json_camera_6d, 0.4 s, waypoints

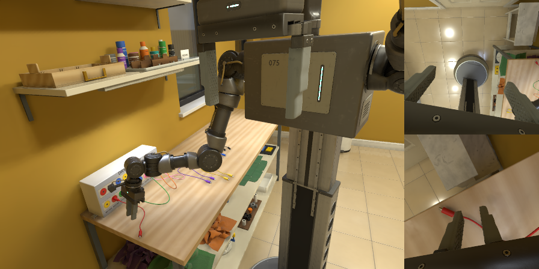R -295 335 962, -11 98 18, -72 -20 66, 27. L 58 -43 295, 8 92 37, -72 -20 66, 110. Base. Camera 717, -8 -92 -38
{"right": {"position": [-0.295, 0.335, 0.962], "rotation": [-0.682, 0.058, -0.729, -0.723, -0.203, 0.660], "gripper": 0.027}, "left": {"position": [0.058, -0.043, 0.295], "rotation": [-0.686, 0.326, -0.650, -0.723, -0.202, 0.661], "gripper": 0.110}, "base": [0.000, 0.000, 0.000]}

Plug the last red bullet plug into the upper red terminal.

{"right": {"position": [-0.267, 0.354, 0.933], "rotation": [-0.193, 0.166, -0.967, -0.980, 0.005, 0.197], "gripper": 0.027}, "left": {"position": [0.057, -0.043, 0.295], "rotation": [-0.686, 0.325, -0.651, -0.723, -0.202, 0.661], "gripper": 0.110}, "base": [0.000, 0.000, 0.000]}
